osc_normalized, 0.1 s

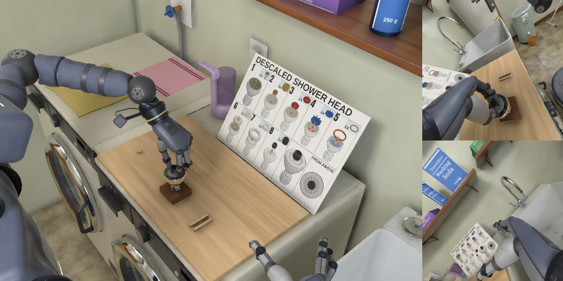R 458 -272 316, 50 86 -10, 86 -51 -7, 96, tips 15 -12 123, 21 106 124, 4 106 125, -13 107 122, -28 104 102. L 496 185 120, 0 0 -100, -33 94 0, 13, tips 16 -33 124, 23 -61 125, 5 -60 125, -10 -43 56, -22 -41 51. Camera 89 -569 930, 44 63 -64, 82 -57 0

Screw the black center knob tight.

[0.000, 0.000, 0.000, 0.000, 0.000, 0.000, -1.00, 0.000, 0.000, 0.000, 0.000, 0.000, 0.000, 0.000, 0.000, 0.000, 0.000, 0.000, 0.000, 0.000, 0.000, 0.000, 0.000, 0.002, -0.002, -0.001, 0.002, -0.305, 1.00, 0.000, 0.000, 0.000, 0.000, 0.000, 0.000, 0.000, 0.000, 0.000, 0.000, 0.000, 0.000, 0.000, 0.000, 0.000]
